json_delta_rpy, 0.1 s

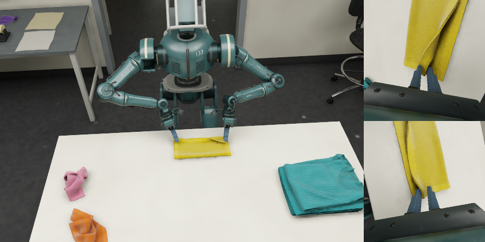R 377 -81 833, 54 33 -78, 82 1 57, 16. L 388 184 832, 57 -13 -81, -82 0 -57, 15. Base. Camera 1670 -32 2281, -70 -1 -71, 3 100 -4

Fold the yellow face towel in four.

{"right": {"position": {"x": -0.5, "y": 0.3, "z": 0.7}, "rotation": {"roll": 0.0, "pitch": 0.1, "yaw": 0.5}, "grip": 0.20}, "left": {"position": {"x": -1.1, "y": 0.2, "z": 1.0}, "rotation": {"roll": -0.5, "pitch": 0.3, "yaw": 0.0}, "grip": 0.20}}
